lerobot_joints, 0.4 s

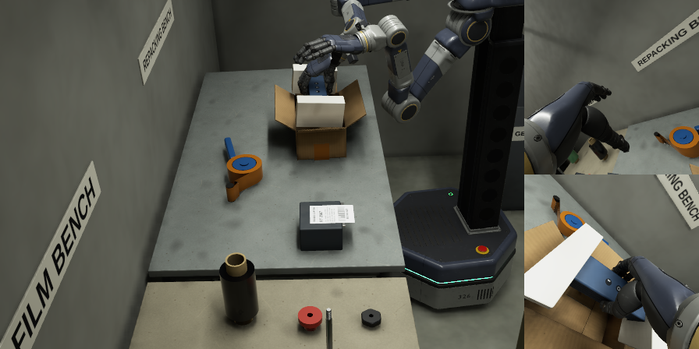R joints -12 86 -88 72 43 -91 85, 523 130 171, 8 -7 -99, 100 -5 8, 50, tips 15 15 124, 21 80 125, 4 80 125, -13 80 122, -27 79 109. L joints 9 45 19 115 8 -80 -16, 563 363 368, 68 15 -72, -70 -15 -69, 96, tips 15 12 123, 21 -106 124, 4 -106 125, -13 -107 122, -28 -104 102. Torso joints 546. Base. Camera 778 1959 1113, -3 -83 -56, -99 8 -8
{"right_j1.pos": -12.0, "right_j2.pos": 85.9, "right_j3.pos": -87.9, "right_j4.pos": 71.9, "right_j5.pos": 43.2, "right_j6.pos": -91.1, "right_j7.pos": 84.7, "right_grip.pos": 52, "right_thumb_x.pos": 15.0, "right_thumb_y.pos": 15.1, "right_thumb_z.pos": 124.3, "right_index_x.pos": 20.9, "right_index_y.pos": 79.7, "right_index_z.pos": 125.3, "right_middle_x.pos": 4.1, "right_middle_y.pos": 80.2, "right_middle_z.pos": 125.0, "right_ring_x.pos": -12.6, "right_ring_y.pos": 80.1, "right_ring_z.pos": 121.5, "right_little_x.pos": -27.2, "right_little_y.pos": 79.4, "right_little_z.pos": 109.1, "left_j1.pos": 9.1, "left_j2.pos": 45.0, "left_j3.pos": 18.5, "left_j4.pos": 115.3, "left_j5.pos": 8.0, "left_j6.pos": -79.9, "left_j7.pos": -16.0, "left_grip.pos": 100, "left_thumb_x.pos": 15.0, "left_thumb_y.pos": 12.0, "left_thumb_z.pos": 123.1, "left_index_x.pos": 21.1, "left_index_y.pos": -105.7, "left_index_z.pos": 124.2, "left_middle_x.pos": 4.0, "left_middle_y.pos": -106.2, "left_middle_z.pos": 125.3, "left_ring_x.pos": -12.6, "left_ring_y.pos": -106.9, "left_ring_z.pos": 121.5, "left_little_x.pos": -28.2, "left_little_y.pos": -104.4, "left_little_z.pos": 102.2, "t1.pos": 545.9, "forward.pos": 0.0, "left.pos": 0.0, "turn_left.pos": 0.0}

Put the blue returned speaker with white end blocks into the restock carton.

{"right_j1.pos": -14.4, "right_j2.pos": 83.9, "right_j3.pos": -88.0, "right_j4.pos": 69.9, "right_j5.pos": 41.5, "right_j6.pos": -90.0, "right_j7.pos": 86.3, "right_grip.pos": 37, "right_thumb_x.pos": 16.2, "right_thumb_y.pos": 54.1, "right_thumb_z.pos": 112.3, "right_index_x.pos": 20.2, "right_index_y.pos": 58.0, "right_index_z.pos": 121.1, "right_middle_x.pos": 4.4, "right_middle_y.pos": 70.1, "right_middle_z.pos": 122.9, "right_ring_x.pos": -12.4, "right_ring_y.pos": 75.2, "right_ring_z.pos": 120.8, "right_little_x.pos": -27.4, "right_little_y.pos": 76.9, "right_little_z.pos": 109.5, "left_j1.pos": 9.0, "left_j2.pos": 45.0, "left_j3.pos": 18.5, "left_j4.pos": 115.3, "left_j5.pos": 8.0, "left_j6.pos": -79.9, "left_j7.pos": -16.0, "left_grip.pos": 100, "left_thumb_x.pos": 15.0, "left_thumb_y.pos": 11.9, "left_thumb_z.pos": 123.1, "left_index_x.pos": 21.1, "left_index_y.pos": -105.6, "left_index_z.pos": 124.2, "left_middle_x.pos": 4.0, "left_middle_y.pos": -106.2, "left_middle_z.pos": 125.3, "left_ring_x.pos": -12.6, "left_ring_y.pos": -106.9, "left_ring_z.pos": 121.5, "left_little_x.pos": -28.2, "left_little_y.pos": -104.3, "left_little_z.pos": 102.2, "t1.pos": 546.1, "forward.pos": 0.0, "left.pos": 0.1, "turn_left.pos": 0.0}
